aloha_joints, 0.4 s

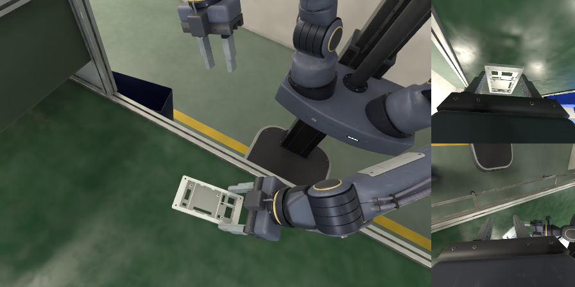R joints 19 10 -2 78 5 90 -16, 423 -355 1136, 6 40 -91, 7 91 40, 45. L joints -17 73 30 42 -17 53 -46, 629 -198 965, 11 -62 -78, 97 22 -4, 75. Torso joints 508. Camera 810 -210 1503, -49 -15 -86, -47 88 12
[-0.291, 1.282, 0.520, 0.741, -0.305, 0.933, -0.809, 0.68, 0.328, 0.170, -0.038, 1.355, 0.086, 1.576, -0.288, 0.41, 0.508]

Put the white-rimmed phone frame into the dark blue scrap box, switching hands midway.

[-0.189, 1.271, 0.684, 0.787, -0.227, 1.003, -1.070, 0.59, 0.437, 0.335, -0.040, 1.271, 0.390, 1.572, -0.347, 0.37, 0.508]
